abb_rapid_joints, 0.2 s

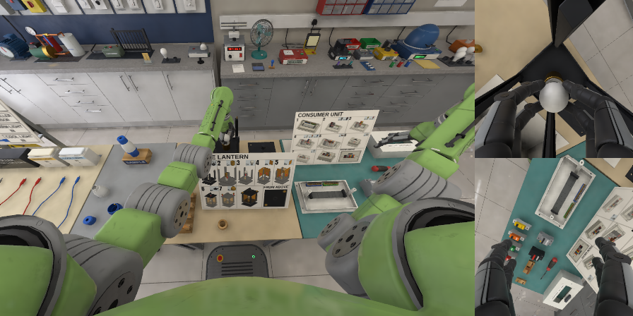R joints 52 26 82 6 64 -152 -19, 402 -605 317, 0 0 -100, 86 51 0, 126, tips 18 -74 147, 18 74 147, -18 74 147, -18 -74 147. L joints -15 53 7 38 41 -121 -164, 668 35 142, 0 0 -100, 76 -65 0, 25, tips 19 20 145, 18 -21 146, -18 -20 146, -18 21 146. Torso joints 835. Base. Head -2 56. Camera 107 -6 790, 55 -2 -83, -4 -100 0
T_ROB_R: MoveAbsJ [52.1,26.1,82.2,6.1,63.7,-151.9,-19.4], vmax, fine, tool0;
T_ROB_R: g_MoveTo 126.1;
T_ROB_R: Set_thumb [18.4,-73.9,146.7];
T_ROB_R: Set_index [18.4,73.7,146.7];
T_ROB_R: Set_middle [-18.4,73.7,146.7];
T_ROB_R: Set_ring [-18.4,-73.7,146.7];
T_ROB_L: MoveAbsJ [-15.4,52.8,7.4,38.0,41.3,-121.0,-164.0], vmax, fine, tool0;
T_ROB_L: g_MoveTo 24.6;
T_ROB_L: Set_thumb [19.1,19.8,145.3];
T_ROB_L: Set_index [18.4,-20.8,145.7];
T_ROB_L: Set_middle [-18.4,-20.0,145.7];
T_ROB_L: Set_ring [-18.4,21.2,145.8];
Set_torso [835.3];
Set_base [0.0,0.0,0.0];
Set_head [-2.4,56.1];

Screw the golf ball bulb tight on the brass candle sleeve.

T_ROB_R: MoveAbsJ [52.1,25.9,82.3,6.2,63.7,-151.9,-19.4], vmax, fine, tool0;
T_ROB_R: Set_index [18.4,73.6,146.7];
T_ROB_R: Set_middle [-18.4,73.6,146.7];
T_ROB_R: Set_ring [-18.4,-73.6,146.7];
T_ROB_L: MoveAbsJ [-15.5,52.8,7.7,38.0,41.6,-121.6,-163.7], vmax, fine, tool0;
T_ROB_L: g_MoveTo 10.0;
T_ROB_L: Set_thumb [18.6,13.7,143.3];
T_ROB_L: Set_index [18.4,-9.9,141.7];
T_ROB_L: Set_middle [-18.4,-10.0,142.2];
T_ROB_L: Set_ring [-18.4,9.7,141.8];
Set_base [0.1,0.0,0.0];
